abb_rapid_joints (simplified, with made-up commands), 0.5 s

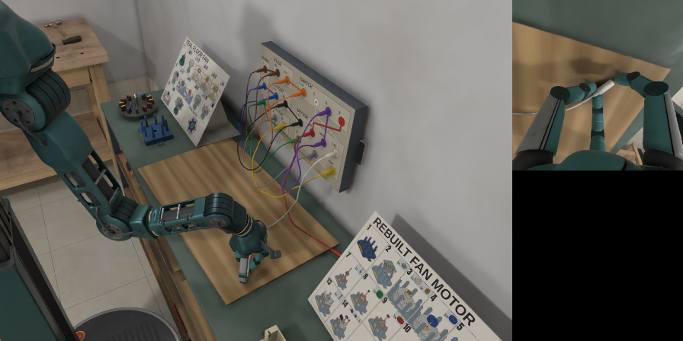R joints 37 13 100 16 -77 154, 440 -237 875, -1 -2 -100, -98 18 0, 27, tips 0 -12 153, 35 20 153, -11 7 152. Torso joints 724. Base. Camera 121 -834 1766, 38 67 -63, 88 -48 2
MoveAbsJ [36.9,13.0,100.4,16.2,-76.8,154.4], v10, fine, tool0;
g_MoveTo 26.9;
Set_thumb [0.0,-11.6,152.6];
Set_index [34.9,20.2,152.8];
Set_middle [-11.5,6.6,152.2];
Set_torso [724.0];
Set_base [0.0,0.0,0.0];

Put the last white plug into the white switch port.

MoveAbsJ [36.8,13.1,99.8,16.3,-76.6,154.5], v10, fine, tool0;
g_MoveTo 4.6;
Set_thumb [0.0,-3.4,152.2];
Set_index [33.2,19.3,152.0];
Set_middle [1.7,-0.6,149.8];
Set_base [0.2,0.0,0.0];
